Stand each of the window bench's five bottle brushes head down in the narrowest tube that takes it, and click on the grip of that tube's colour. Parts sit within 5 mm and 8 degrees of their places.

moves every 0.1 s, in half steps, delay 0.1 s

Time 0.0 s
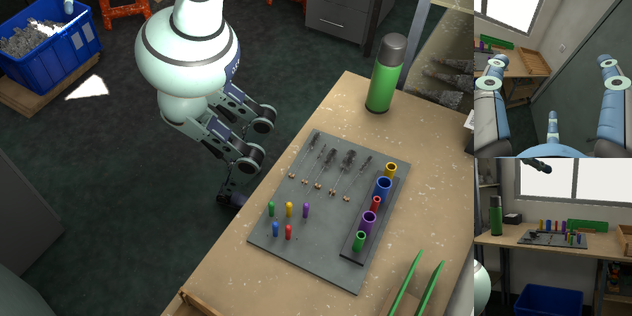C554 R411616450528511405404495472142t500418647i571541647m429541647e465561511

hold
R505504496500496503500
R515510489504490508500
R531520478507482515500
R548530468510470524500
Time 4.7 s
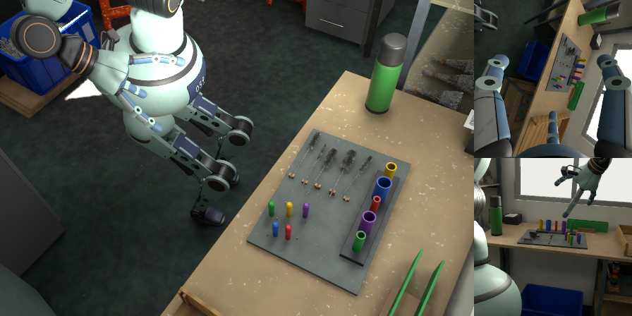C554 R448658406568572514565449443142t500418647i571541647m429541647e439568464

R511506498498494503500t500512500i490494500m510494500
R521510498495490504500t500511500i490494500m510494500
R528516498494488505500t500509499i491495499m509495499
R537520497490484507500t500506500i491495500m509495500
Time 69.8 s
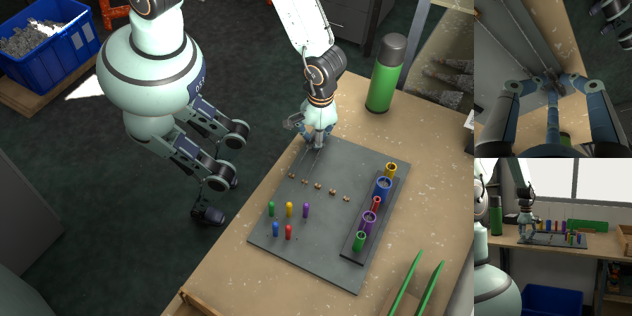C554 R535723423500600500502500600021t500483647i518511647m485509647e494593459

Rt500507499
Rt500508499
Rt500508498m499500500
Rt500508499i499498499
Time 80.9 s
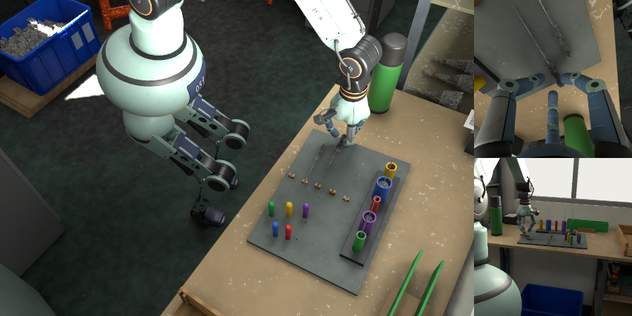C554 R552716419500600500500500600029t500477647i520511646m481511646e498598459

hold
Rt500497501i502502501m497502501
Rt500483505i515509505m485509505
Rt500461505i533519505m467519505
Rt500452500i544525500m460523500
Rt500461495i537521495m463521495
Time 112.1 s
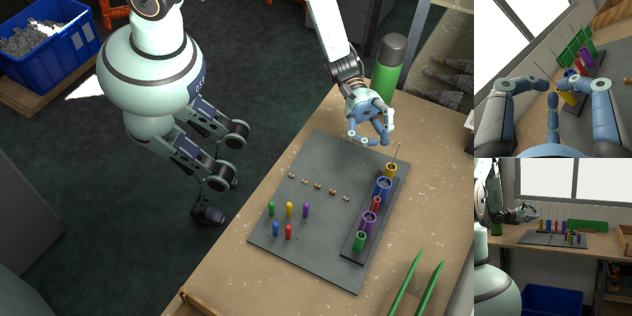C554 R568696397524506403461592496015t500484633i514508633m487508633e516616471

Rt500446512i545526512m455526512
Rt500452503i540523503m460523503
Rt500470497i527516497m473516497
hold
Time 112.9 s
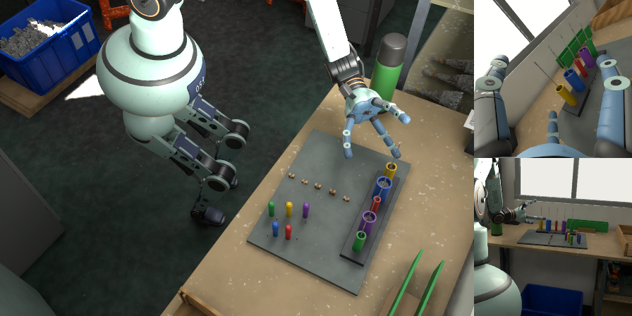C554 R568696397523506403462592496142t500418647i570541647m429541647e516616471

R491500499508508486500t500511499i491495499m508495499
R487500498511510478500t500507499i491495499m509495499
R484500498514514471500t500505500i490494500m510494500
R480500498516516465500t500505500i489494500m510494500
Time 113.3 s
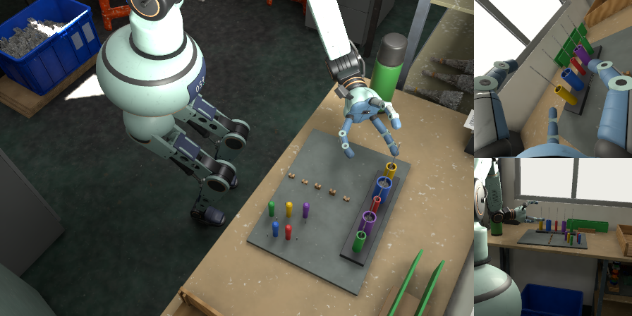C554 R566696397519508402472596503119t500433647i558534646m441534647e515615471

R475500497518520461500t500505500i489494500m511494500
R472500494519524457500t500507500i489494500m511494500
R472500494517524456500t500508500i489494500m511494500
R470502493517526456500t500509500i490494500m511494500
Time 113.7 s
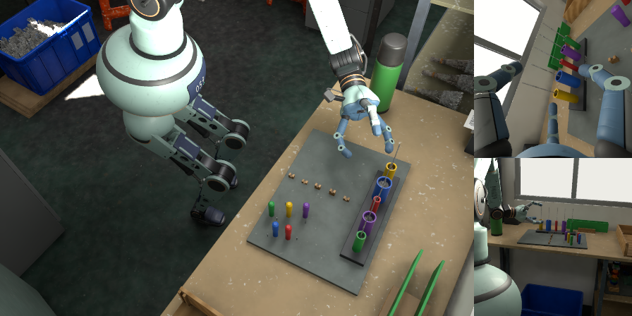C554 R559696396507518402508598519090t500441647i543525646m456525647e513610471

R471504492516528455500t500509500i490494500m510494500
R473504490513528455500t500509500i490494500m510494500
R472504487512528457500t500511500i490494500m510494500
R473504486512530457500t500512500i490494500m511494500
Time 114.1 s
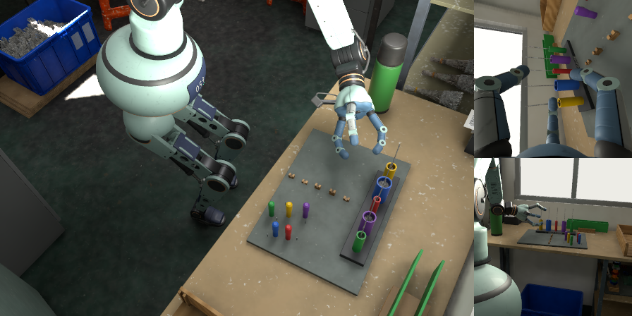C554 R554698394497527404540589523067t500451647i533519646m467519647e512608471

R475504487512532457500t500512500i491495500m509495500
R476504485510532455500t500512500i496497500m505497500
R477504484507534456500t500512500i497498500m503498500
R477506484506534457500t500502499i496498499m504498499
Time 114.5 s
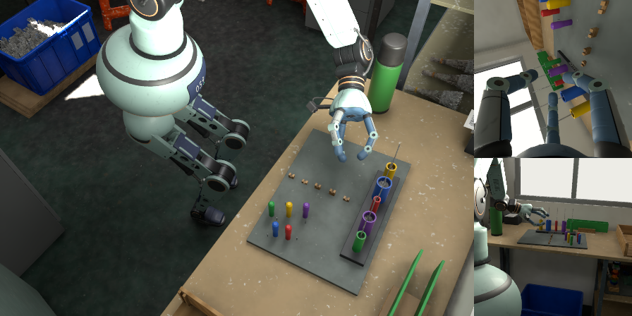C554 R548699392485538409572568516041t500466647i522513647m477513647e509606469

R478506482505534459500t500508497i486492495m514492495
R478506482503534458500t500503499i497498499m503498499
R481506482502536457500t500511497i490494495m510494495
R480506480500538458500t500500502i507504503m493504503
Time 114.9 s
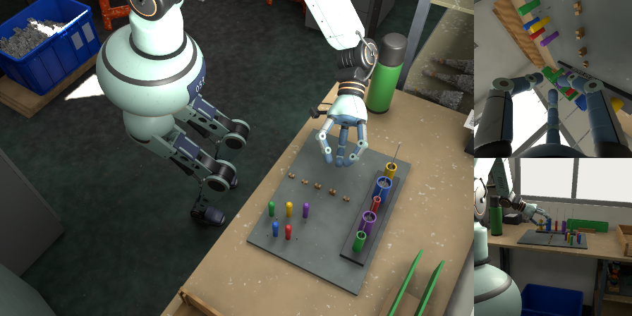C554 R542701388476547415591540497022t500475645i514508644m486508644e508605466

R481506482501538461500t500501500i499500500m501500500
R480506480499538460500t500497502i508505503m492505503
R480508483498540462500
R480508483498542462500
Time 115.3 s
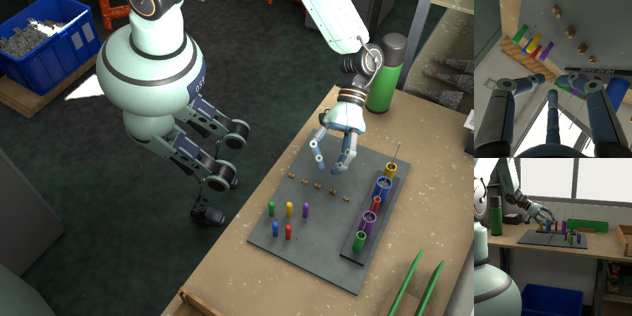C554 R537702384468557424594507465026t500476646i517510645m483510646e505605461

R482508484497542463500
R482508484496540465500
R483508485495538466500
R483508485496538472500
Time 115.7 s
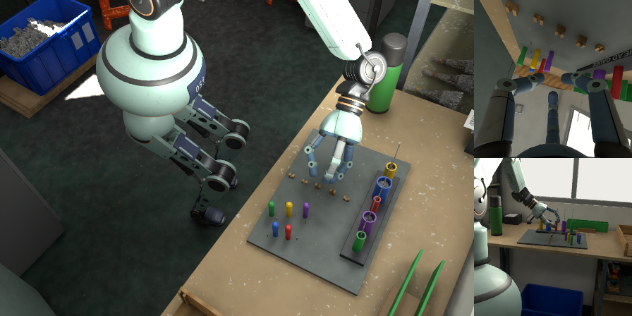C554 R533704381462564434576482438032t500476646i520512646m479512646e504606457

R487506488496532478500
R490506493497526480500
R494502495498518486500
R495502496499512492500
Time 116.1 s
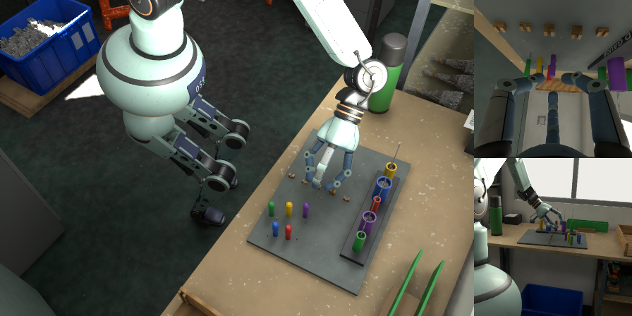C554 R531706379459569440558469425032t500476646i521512646m479512646e503607455

R497502498497508493500
R497502498499506494500
R498500499500504497500
hold
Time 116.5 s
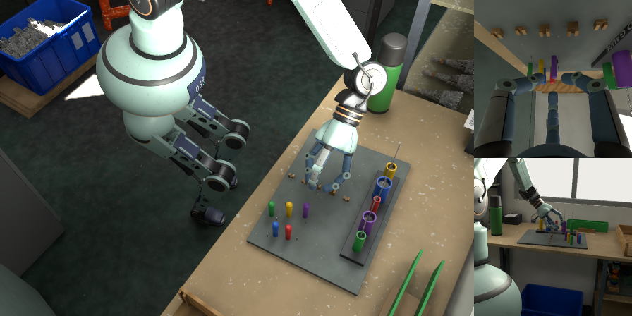C554 R530706378459571443550465421032t500476646i521512646m479512646e503607454

R500500500500502500500
hold
hold
R494508491
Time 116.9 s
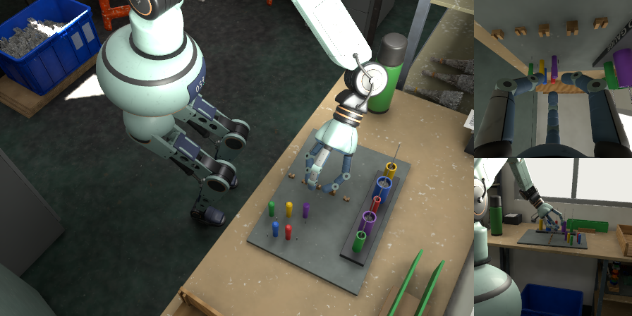C554 R530706378458571443549465420032t500476646i521512646m479512646e503607454

R488518479
R479524470
R476526468
R480520473
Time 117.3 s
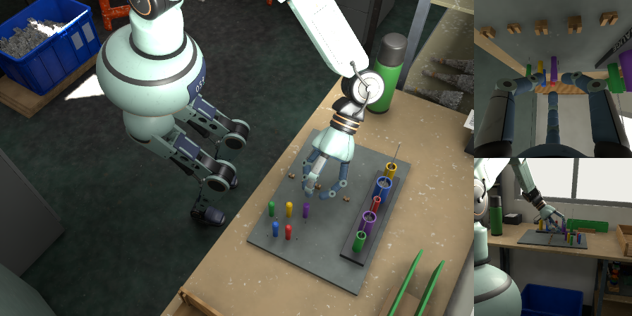C554 R526710373458571443549465420032t500476646i521512646m479512646e502610450

R485516479
R491510486
R493506490
hold
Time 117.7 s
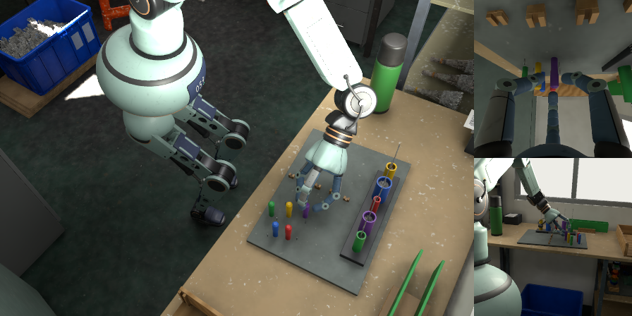C554 R524713369458571443549465420032t500476646i521512646m479512646e502612448

hold
hold
hold
Rt500504500i497498500m504498500
hold
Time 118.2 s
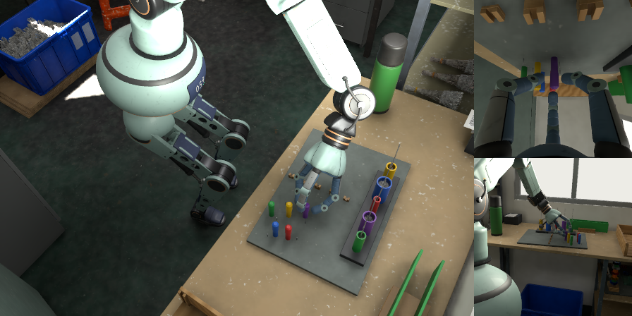C554 R523714369458571443549465420032t500476646i521512646m479512646e502612448

Rt500504500i497498500m504498500
Rt500504500i497498500m504497500
Rt500504500i497498500m504497500
Rt500504500i497498500m504497500
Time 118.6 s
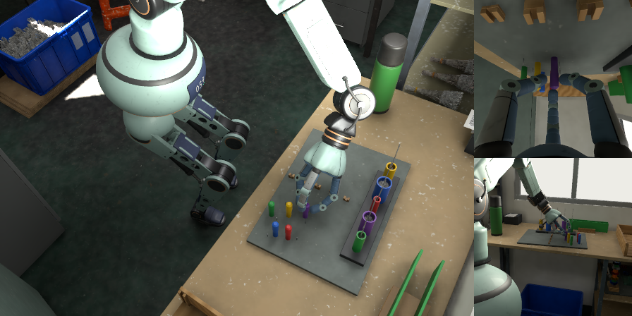C554 R523714369458571443549465420020t500482646i516509646m485509647e502612448

Rt500504500i496498500m504498500
Rt500504500i496498500m504498500
Rt500504500i496498500m504498500
Rt500501499i498498499m502499499
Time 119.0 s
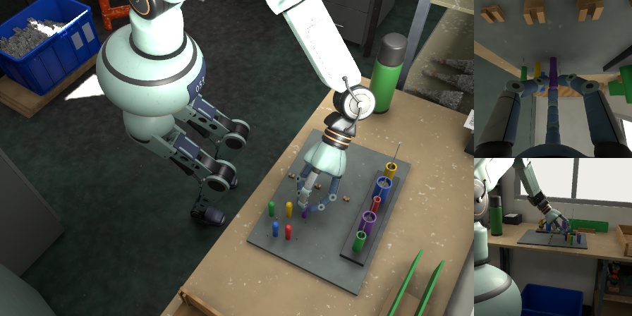C554 R523714369458571443549465420014t500485647i514508647m488507647e502612448

Rt500505497i493495496m508496495
Rt500509495i488492493m512493492
Rt500511495i487492492m513492492
R500494500t500510495m512493493
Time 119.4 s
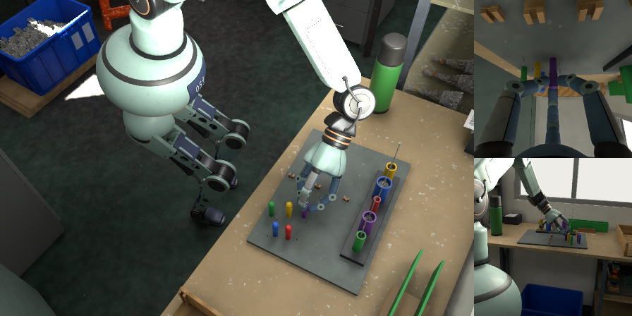C554 R523714369458571443549465420011t500486646i513507646m490506646e502612448

R500488500
R500478500
R500472500
R500470500
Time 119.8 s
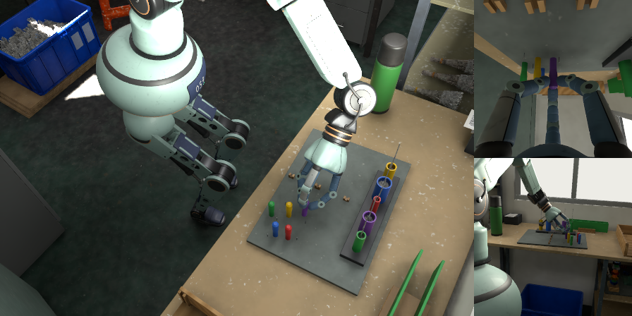C554 R523710369458571443549465420011t500486646i513507646m490506646e501610448

R500472500
R500480500
R500490500
R501494498
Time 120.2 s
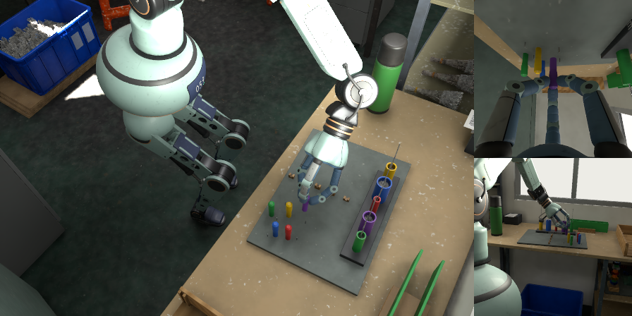C554 R523705369458571443549465420011t500486646i513507646m490506646e499607450

hold
R500500500
hold
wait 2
R506496499501492498500
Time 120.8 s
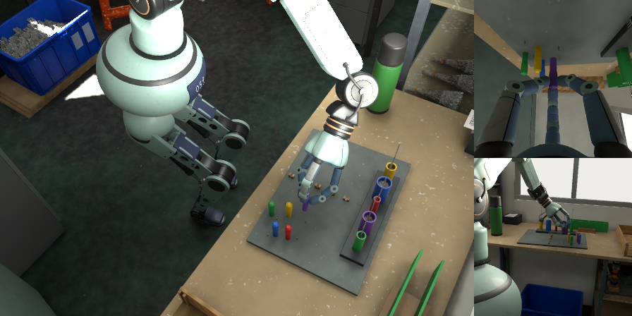C554 R523705369458571443549465420011t500486646i513507646m490506646e499607450

R511490498504484498500
R520480497504472498500
R527474497507460497500
R537466497507448497500
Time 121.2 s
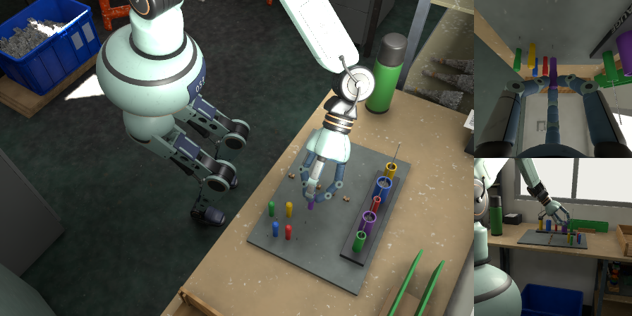C554 R527702368469573439561466428011t500486646i513508646m490506646e498603451

R542462496505442496500
R543460499502440497500
R540462499500442500500
R533468499497450500500
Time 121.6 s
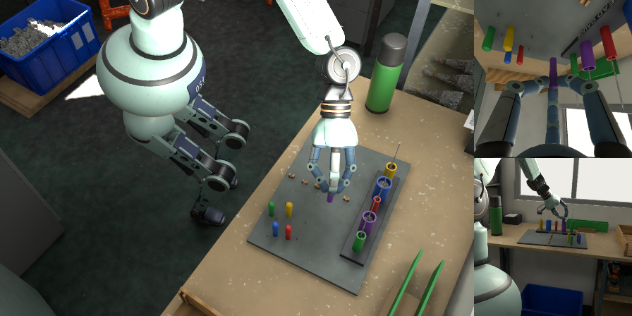C554 R538693367501575434587467464011t500486646i513508646m490506646e490591456

R524476500498462499500
R517482500498474499500
R510490500498484499500
R507494500500490500500i488491492m511494494
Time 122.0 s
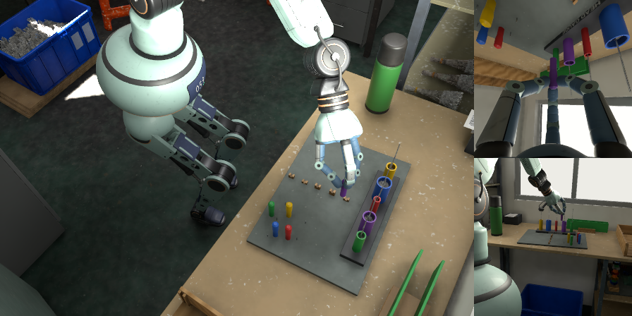C554 R542689368515574435593466483011t500486646i513508646m490506646e487588457

R503496500500494500500
hold
hold
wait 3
R503488500
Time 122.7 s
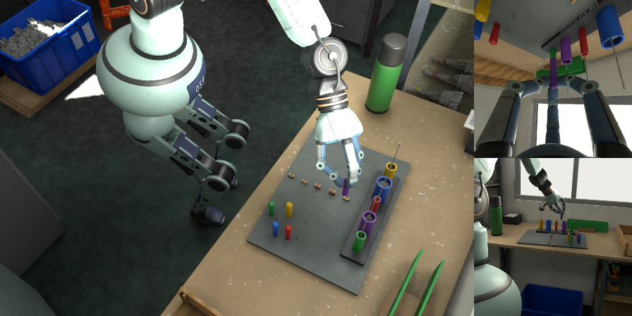C554 R543688367518574435593466487011t500486646i513507646m490506646e486588457

R506472495
R514452488
R520436480
R529430469
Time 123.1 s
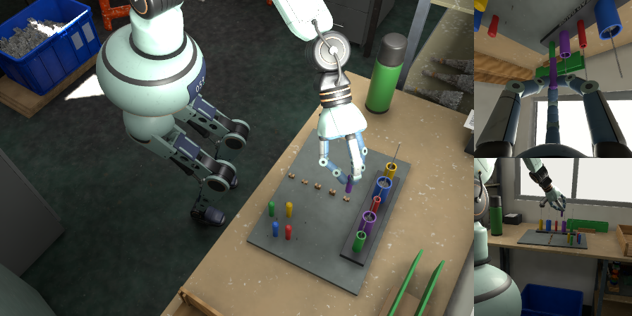C554 R545681366518574435593466487011t500486646i513507646m490506646e484586458

R538436461
R538460461
R532488469499500502500
R521506478
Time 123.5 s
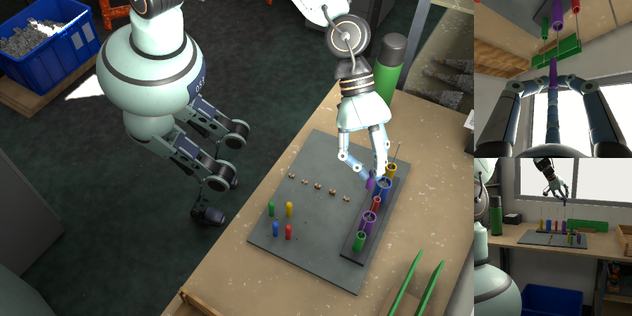C554 R553670358517575436593467486011t500486646i513507646m490506646e487590455

R510518490
R502520497
R500518500
R500518500
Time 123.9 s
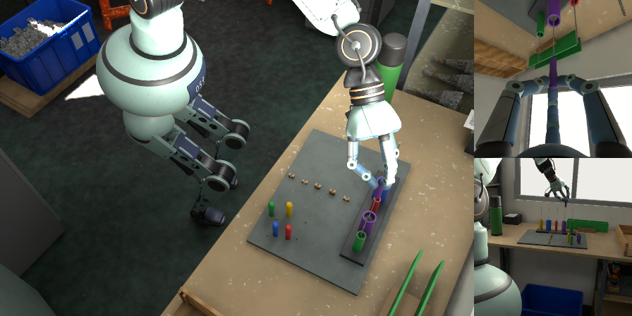C554 R555673356517574435593467486011t500486646i513507646m490506646e489592453

R500518500
R500512500
hold
hold
